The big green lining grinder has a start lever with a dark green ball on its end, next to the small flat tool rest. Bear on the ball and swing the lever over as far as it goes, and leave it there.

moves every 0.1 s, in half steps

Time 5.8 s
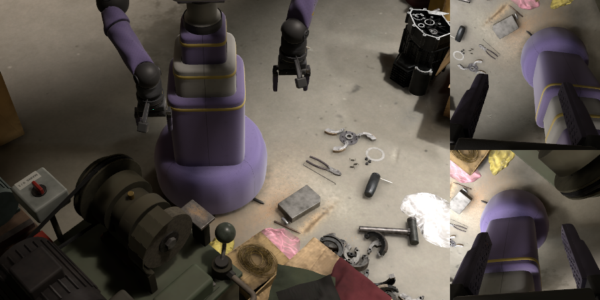C549 R445795522500600500400500499068e422724568 L535777539500600500400500499068e547682568

R498498505 L497498504
R498496505
L499496503
R499496503e503504496 Le500506500
Re498508496
hold
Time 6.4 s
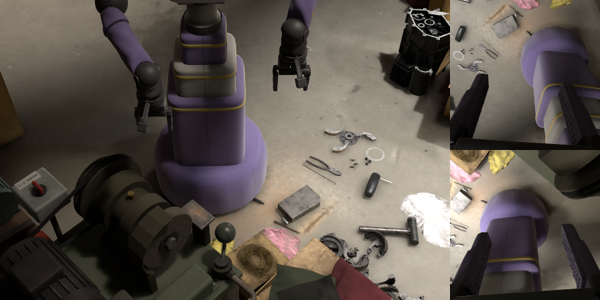C549 R445795522500600500400500499068e421725568 L535776539500600500400500499068e547682569

Re495508496 Le503508501
Re491512496 Le504510503
Re491514496 Le504510503
Re491514496 Le504510503
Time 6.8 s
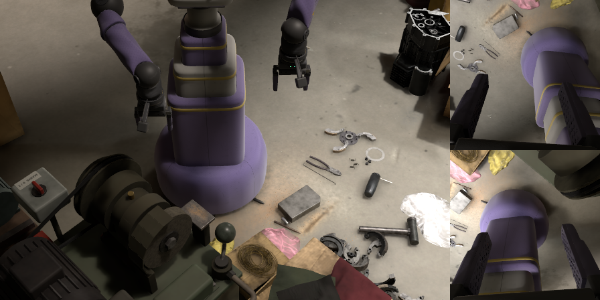C549 R445795522500600500400500499068e418727568 L535776539500600500400500499068e548683570

Re490516494 Le505512504
Re490518494 Le506512506
R499496503e490520494 Le506512506
Re489520492 Le506514506
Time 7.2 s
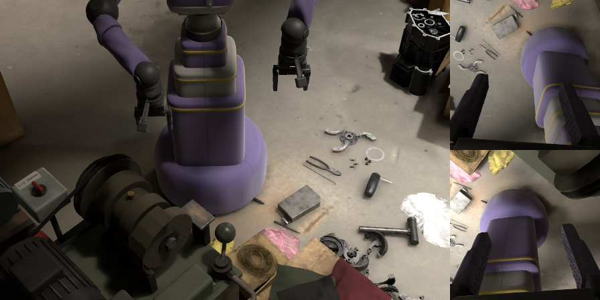C549 R445794522500600500400500499068e414731567 L535776539500600500400500499068e549684571

Re489522492 Le506516508
Re489524492 Le507516510
Re489524492 L499496503e507518510
Re491526491 Le506520511
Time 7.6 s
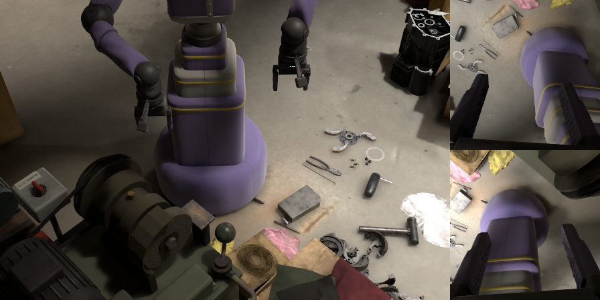C549 R445794522500600500400500499068e410737566 L535776539500600500400500499068e551687574

Re491526491 Le506522511
R499498503e493526490 Le506524511
Re493526490 Le506524511
Re494526489 Le506526511
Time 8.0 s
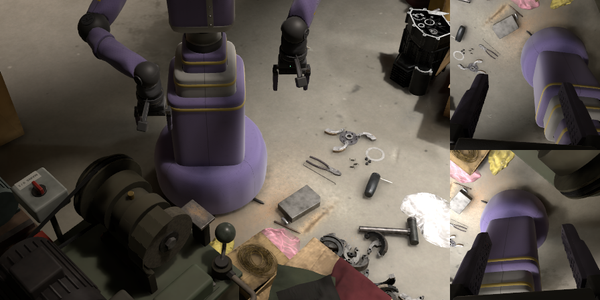C549 R445794522500600500400500499068e407742564 L535776539500600500400500499068e553691578

Re494526489 Le504526512
Re494528489 Le503528510
Re496528488 Le503528510
Re496528488 Le503528510
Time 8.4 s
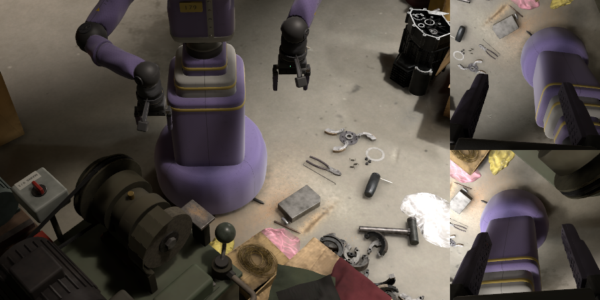C549 R445794522500600500400500499068e405748562 L535776539500600500400500499068e554696582

Re498528488 Le503530510
Re498528488 Le502532508
Re500528487 Le502532508
Re500528487 L499500503e501532506
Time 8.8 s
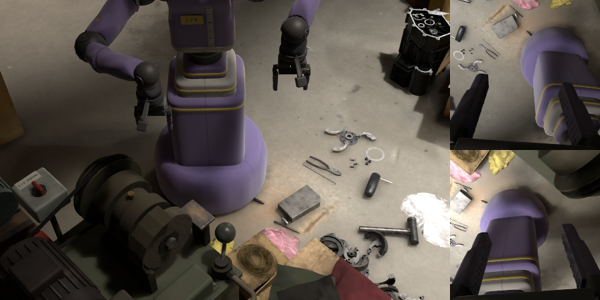C549 R445794522500600500400500499068e404754560 L535776539500600500400500499068e556702586

Re500526487 Le500532504
Re500526487 Le498532505
Re501528486 Le497534504
Re503528485 Le497534504
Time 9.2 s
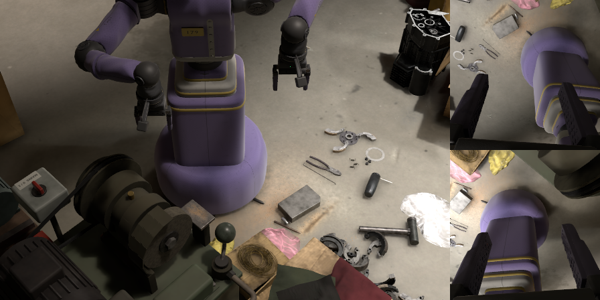C549 R445794522500600500400500499068e403760557 L535776539500600500400500499068e556709589

Re503528485 Le498534501
Re504526486 L499500503e497534499
R499500503e504526486 Le496532500
Re503526485 Le495532498
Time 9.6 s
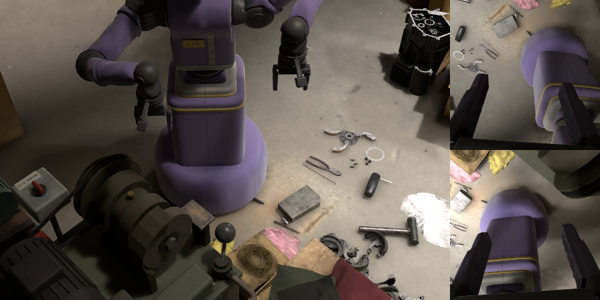C549 R445794522500600500400500499068e403766554 L535776539500600500400500499068e556717591

Re506524486 Le495532498
Re504520486 Le495528496
Re503514489 L499500503e494524494
R499502503e502508492 Le496520493
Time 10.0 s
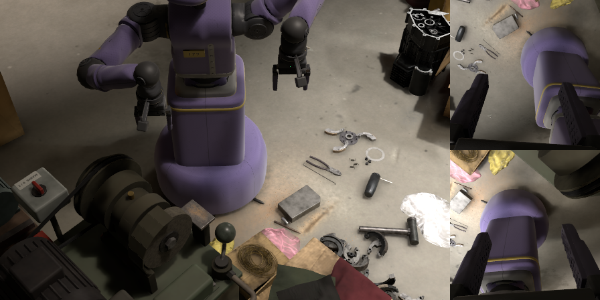C549 R445794522500600500400500499068e403770552 L535776539500600500400500499068e555723593

Re501506493 Le495518491
Re501504493 Le495516491
Re502504495 L499502503e495514491
Re502504495 Le495512491
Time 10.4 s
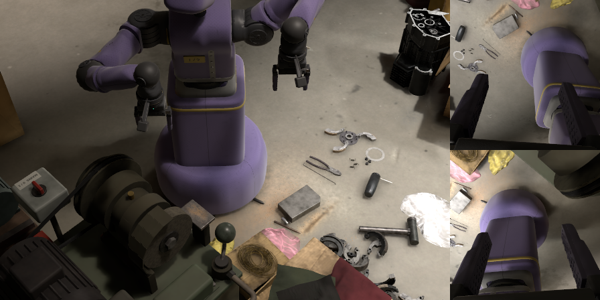C549 R445794522500600500400500499068e403770551 L535776539500600500400500499068e555727593

hold
Re503504496 Le497508490
hold
hold
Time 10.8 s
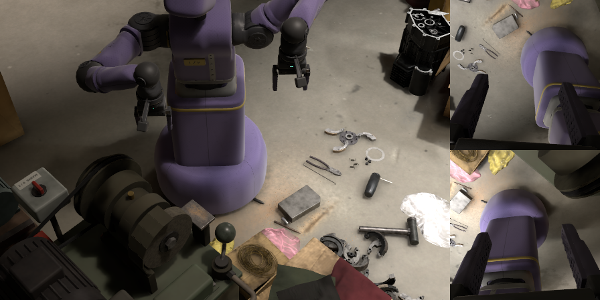C549 R445795522500600500400500499068e403771550 L535776540500600500400500499068e555728593

hold
hold
L507522505491506500483e522522502
L516548509481512499466e547546516
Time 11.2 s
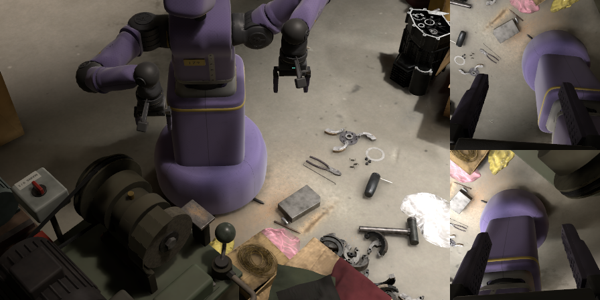C549 R445795522500600500400500499068e403771550 L536780540500600495400500503068e557730594

L524570512474514498500e557562526
L527586513471516497460
L524592507470518498465
L518594499470518498462
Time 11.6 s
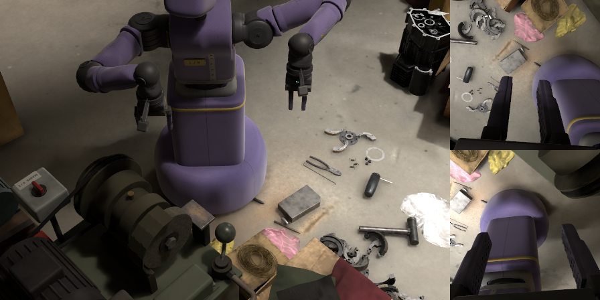C549 R445795522500600500400500499068e403771550 L542800541499596473401503515016e570748602

L510594488470518498500
L505594479470518498500
L498588467471518497500
L489580454471518497500
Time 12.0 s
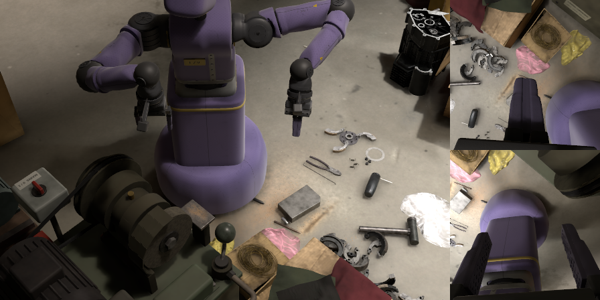C549 R445795522500600500400500499068e403771550 L541820534494588452404508528000e574758602

L478572442476514497500
L471564434483510498500
L468556427490504498500
L462550425
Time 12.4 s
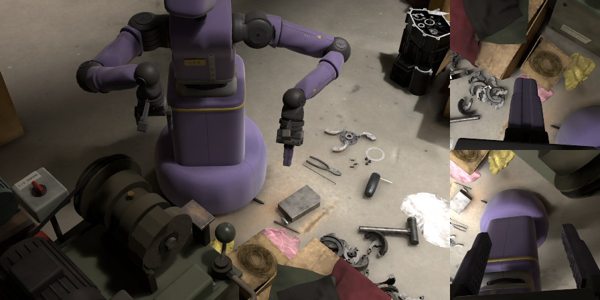C549 R445795522500600500400500499068e403771550 L534834518490582443407512534000e573787592

L457544423
L454540423
L452536424
L451536426
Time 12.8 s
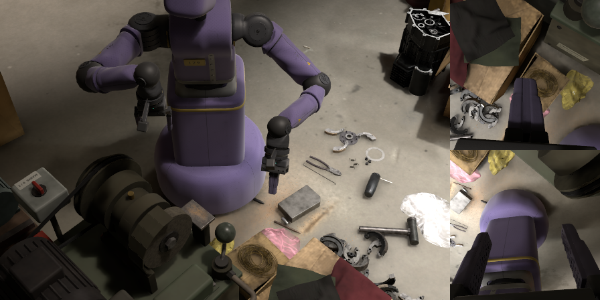C549 R445795522500600500400500499068e403771550 L522842500490582443407512534000e559806577

L450538427
L451542429
L450546432
L451550438
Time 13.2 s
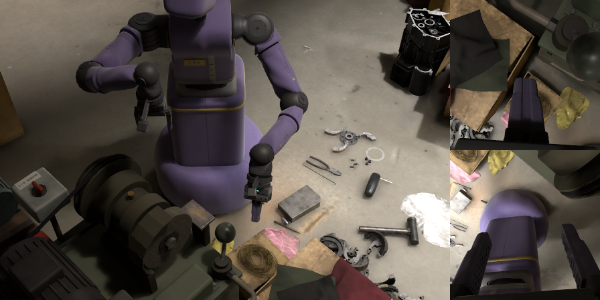C549 R445795522500600500400500499068e403771550 L510852484490582443407513534000e542811563

L459550449
L469548462
L479540477
L487530489
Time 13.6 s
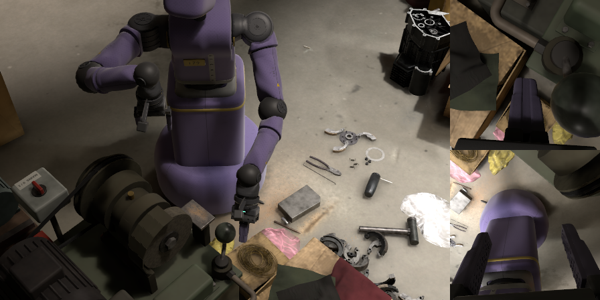C549 R445795522500600500400500499068e403771550 L502861475491582443407513534000e526809555

L497518499
L503506505
hold
hold
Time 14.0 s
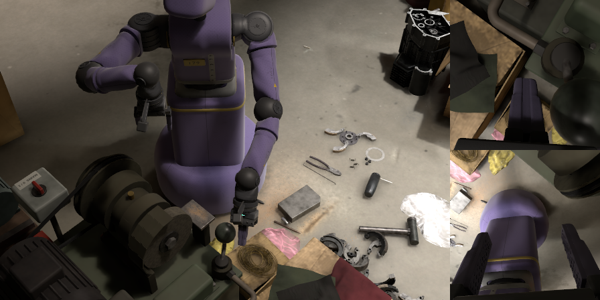C549 R445795522500600500400500499068e403771550 L502863474491582443407513533000e523808554

L494498510
L485498515500498500500
L481500519500492504500
L477500521501484511500
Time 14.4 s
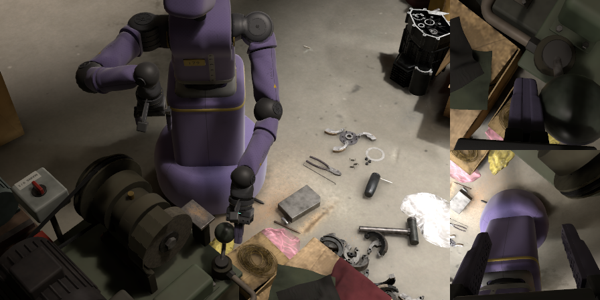C549 R445795522500600500400500499068e403771550 L499863477492582443405511529000e523810555

L475500520502476517500
L470500521504472520500
L469500519505470522500
L471500513503468523500
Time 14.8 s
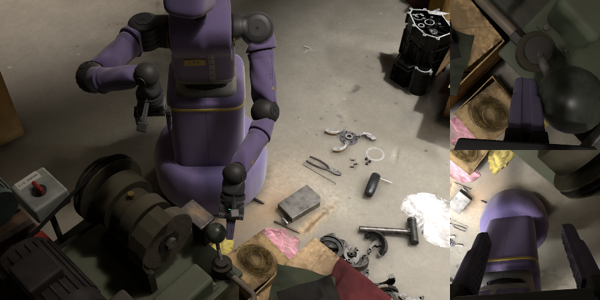C549 R445795522500600500400500499068e403771550 L493864480491582443400495508000e521813557

L473500510501472520500
L479498507501478515500e481496494
L482498505503488510500
L488496504
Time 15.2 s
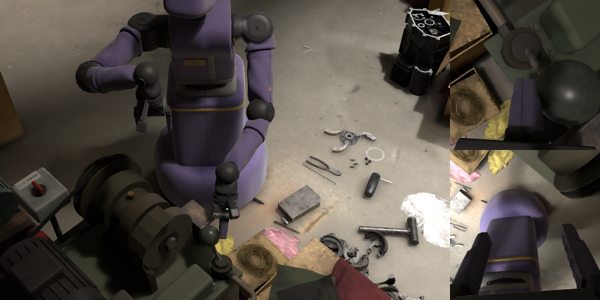C549 R445795522500600500400500499068e403771550 L489864481491582444401485494000e517814557

L490496503500500500500
L493496504
hold
L495496503
R501498502
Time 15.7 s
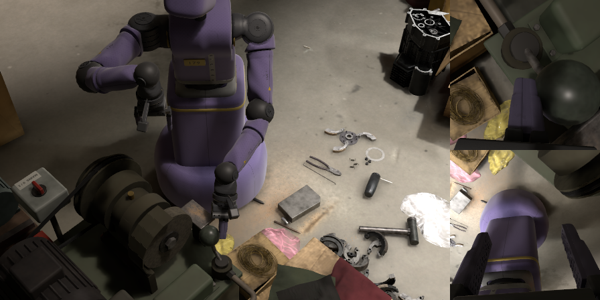C549 R445795522500600500400500499068e403771550 L488864481492582444401486493000e517813557

hold
L496496505
R499500503 L508494507
L522490511
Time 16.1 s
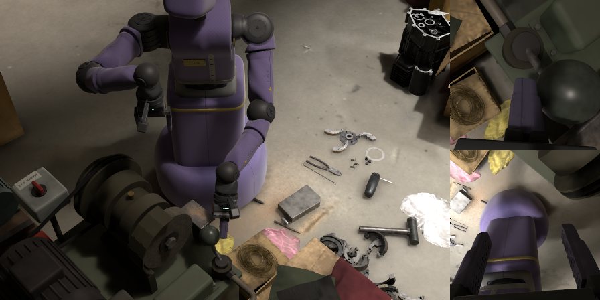C549 R445795522500600500400500500068e403771550 L489863481492582444401486494000e518814558

L533476523
R502498504 L539462536500500500540
L537448544500500500540
L530438547500500500540
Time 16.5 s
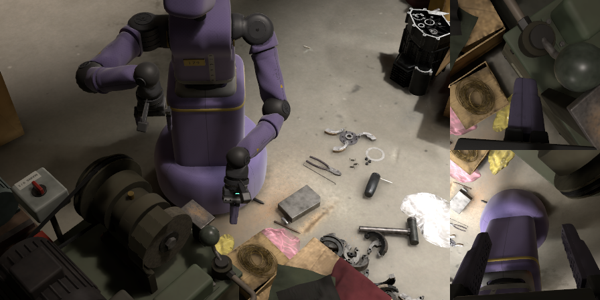C549 R445795522500600500400500499068e403771550 L497854489492582443401486494005e529817563

L520436546500500500540
L514438543500500500540
L508450536500500500540
L505462527500500500527
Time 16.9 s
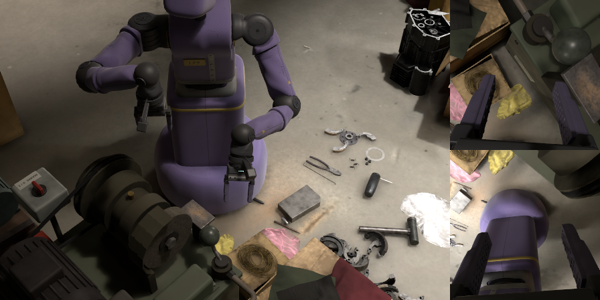C549 R445795522500600500400500499068e403771550 L500842497491582443401485494062e537817567

L504480516
L501492506
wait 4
L501498502
L501496502
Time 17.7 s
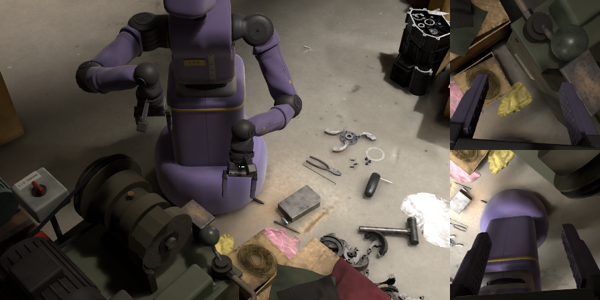C549 R445795522500600500400500499068e403771550 L500840499491582443401485494068e538817568

hold
hold
hold
hold
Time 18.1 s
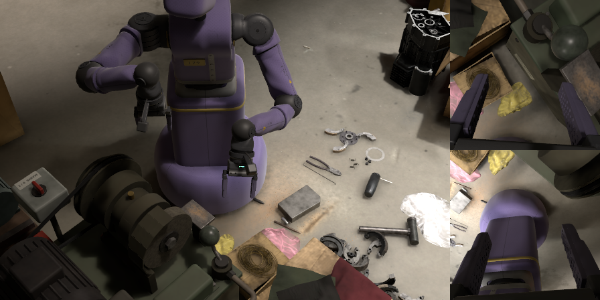C549 R445795522500600500400500499068e403771550 L500840499491582443401485494068e538817568

hold
hold
hold
hold
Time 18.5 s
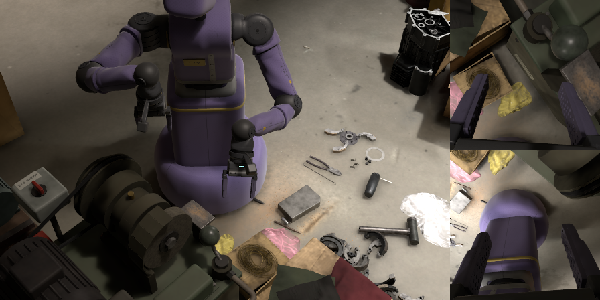C549 R445795522500600500400500499068e403771550 L500840499491582443401485494068e538817568

done
